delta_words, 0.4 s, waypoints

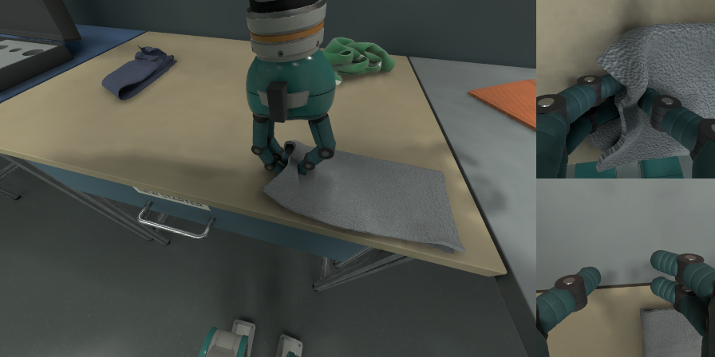R 391 94 150, 0 100 0, -29 0 -96, 38, tips 0 -28 145, 12 27 147, -12 27 146. L 35 204 176, 13 99 -4, 94 -14 -32, 9, tips 0 17 145, 12 -8 147, -12 -11 146. Base. Head 15 54. Camera 373, 0 81 59, 100 0 0

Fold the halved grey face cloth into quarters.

R right 0 open 1t500500500i500500500m500500501 L right 12 up 15 near 5 tipaway 0 close 9t500496499i500508498m500503499 E500500
